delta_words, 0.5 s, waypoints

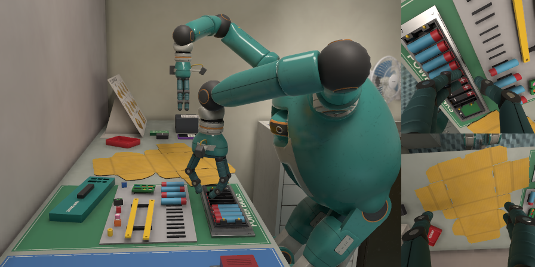R -61 176 1286, 0 100 0, 10 0 -99, 126, tips 0 -75 146, 12 74 147, -12 74 147. L 23 330 851, -4 100 2, -92 -5 39, 23, tips 0 20 146, 12 -20 147, -12 -20 147. Base. Camera 386, 1 22 98, 100 -3 0

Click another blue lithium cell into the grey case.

R right 0 L left 37 up 1 away 7 ccw 53 tipright 3 close 1t500500500i500500500m500500500 B500500500
